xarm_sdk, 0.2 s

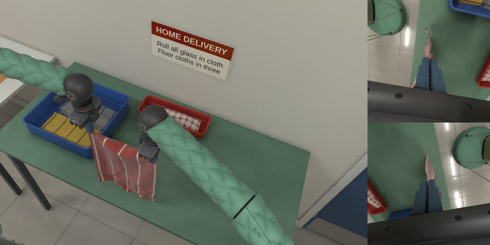R 580 -189 1263, 0 0 -100, -100 -3 0, 2. L 570 72 1262, 0 0 -100, 100 4 0, 2. Camera 115 -472 2140, 58 24 -78, 47 -88 8
right.set_servo_cartesian([579.7, -189.5, 1262.5, -179.8, -0.1, -88.2])
right.set_gripper_position(19)
left.set_servo_cartesian([569.9, 72.0, 1262.0, 180.0, -0.1, 92.0])
left.set_gripper_position(19)

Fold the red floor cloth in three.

right.set_servo_cartesian([565.7, -189.2, 1255.0, -179.8, 0.0, -88.2])
right.set_gripper_position(24)
left.set_servo_cartesian([556.0, 72.4, 1254.8, 180.0, 0.0, 92.1])
left.set_gripper_position(24)
